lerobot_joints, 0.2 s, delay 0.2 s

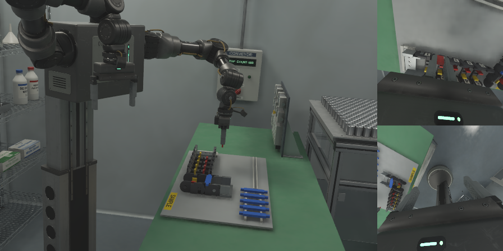R joints 131 41 -110 135 -74 27 -158, 391 -260 409, 0 0 -100, -33 -94 0, 110. L joints 82 74 -110 116 -66 -14 -24, 358 477 125, 0 1 -100, 46 -89 0, 17. Torso joints 930. Base. Camera 1267 -1162 687, -54 80 -26, 82 57 6
{"right_j1.pos": 131.2, "right_j2.pos": 41.2, "right_j3.pos": -109.9, "right_j4.pos": 134.9, "right_j5.pos": -74.0, "right_j6.pos": 27.1, "right_j7.pos": -158.3, "right_grip.pos": 100, "left_j1.pos": 82.2, "left_j2.pos": 74.3, "left_j3.pos": -109.6, "left_j4.pos": 115.9, "left_j5.pos": -66.3, "left_j6.pos": -13.8, "left_j7.pos": -23.7, "left_grip.pos": 15, "t1.pos": 930.3, "forward.pos": 0.0, "left.pos": 0.0, "turn_left.pos": 0.0}

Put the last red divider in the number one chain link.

{"right_j1.pos": 131.0, "right_j2.pos": 41.1, "right_j3.pos": -110.1, "right_j4.pos": 134.5, "right_j5.pos": -74.1, "right_j6.pos": 26.9, "right_j7.pos": -158.7, "right_grip.pos": 100, "left_j1.pos": 72.9, "left_j2.pos": 79.7, "left_j3.pos": -113.3, "left_j4.pos": 121.0, "left_j5.pos": -55.6, "left_j6.pos": -22.0, "left_j7.pos": -27.3, "left_grip.pos": 0, "t1.pos": 930.1, "forward.pos": 0.0, "left.pos": 0.0, "turn_left.pos": 0.0}
